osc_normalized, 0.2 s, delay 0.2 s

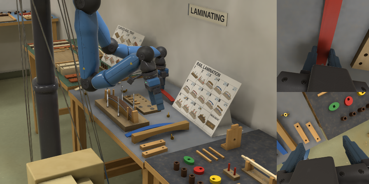R 339 -433 252, 21 -17 -96, -2 -98 17, 94. L 560 266 56, 0 0 -100, -97 -25 0, 29. Base. Camera -126 -1985 935, 22 91 -36, 97 -24 1

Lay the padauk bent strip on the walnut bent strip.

[0.000, 0.000, 0.000, 0.000, 0.000, 0.000, -1.00, -0.136, -0.107, 0.120, 0.000, 0.000, 0.000, 1.00, 0.000, 0.000, 0.000]
